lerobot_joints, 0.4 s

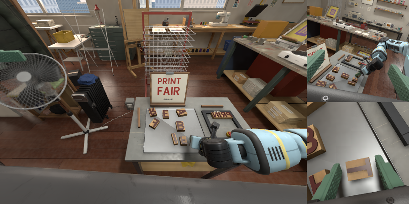R joints 88 49 -111 139 -155 89 109, 369 -210 35, 57 -11 -81, -17 -99 1, 58. L joints 38 46 41 132 -53 83 -7, 275 291 456, 36 -93 -7, -93 -36 -1, 110. Torso joints 496. Base. Camera 124 5 542, 71 4 -71, 6 -100 0
{"right_j1.pos": 88.3, "right_j2.pos": 49.0, "right_j3.pos": -111.0, "right_j4.pos": 139.0, "right_j5.pos": -155.2, "right_j6.pos": 88.9, "right_j7.pos": 109.2, "right_grip.pos": 53, "left_j1.pos": 37.5, "left_j2.pos": 45.9, "left_j3.pos": 41.1, "left_j4.pos": 132.4, "left_j5.pos": -53.4, "left_j6.pos": 82.6, "left_j7.pos": -6.5, "left_grip.pos": 100, "t1.pos": 495.6, "forward.pos": 0.0, "left.pos": 0.0, "turn_left.pos": 0.0}

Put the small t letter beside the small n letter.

{"right_j1.pos": 88.2, "right_j2.pos": 49.0, "right_j3.pos": -111.0, "right_j4.pos": 139.0, "right_j5.pos": -155.2, "right_j6.pos": 89.0, "right_j7.pos": 109.3, "right_grip.pos": 29, "left_j1.pos": 37.5, "left_j2.pos": 45.9, "left_j3.pos": 41.1, "left_j4.pos": 132.4, "left_j5.pos": -53.4, "left_j6.pos": 82.6, "left_j7.pos": -6.6, "left_grip.pos": 100, "t1.pos": 495.6, "forward.pos": 0.0, "left.pos": -0.2, "turn_left.pos": 0.0}
